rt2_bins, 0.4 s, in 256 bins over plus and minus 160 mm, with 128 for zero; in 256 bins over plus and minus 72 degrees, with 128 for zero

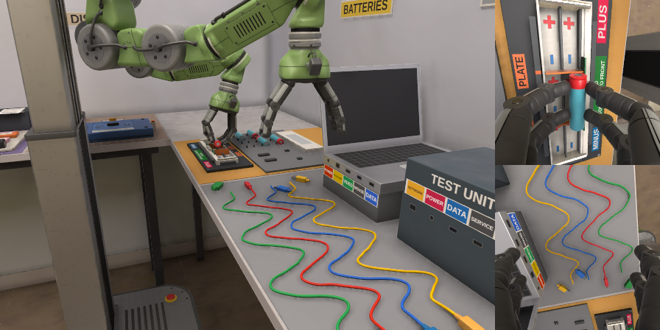R 392 -470 185, 0 0 -100, -98 19 0, 126, tips 18 -74 147, 18 74 147, -18 74 147, -18 -74 147. L 324 -2 51, -30 -8 -95, -95 0 30, 15, tips 18 15 146, 18 -15 147, -18 -15 146, -18 15 146. Base. Camera 70 -1122 356, 29 90 -33, 95 -31 -1

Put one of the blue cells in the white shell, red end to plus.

0 128 128 128 128 128 128 0 128 128 128 128 128 128 128 128 128 128 128 128 128 130 124 128 128 128 255 128 128 128 128 128 128 128 128 128 128 128 128 128 128 128
